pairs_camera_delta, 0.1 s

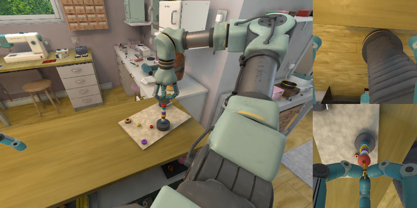R 36 -24 631, -1 80 59, 15 59 -79, 8, tips 0 -12 133, 11 6 133, -11 6 132. L -363 138 272, 0 81 59, 55 -49 68, 142, tips 0 82 147, 71 -41 147, -71 -41 147. Head -57 36. Camera 535, 0 -81 -59

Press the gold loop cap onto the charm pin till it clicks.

R: position x=+0 y=+1 z=+0 rotation rx=-0.2 ry=+0.0 rz=-0.1 grip=-8 thumb thumb_x=+0 thumb_y=+4 thumb_z=-2 index index_x=-5 index_y=-3 index_z=-4 middle middle_x=+5 middle_y=-2 middle_z=-3 | L: position x=+0 y=+0 z=+0
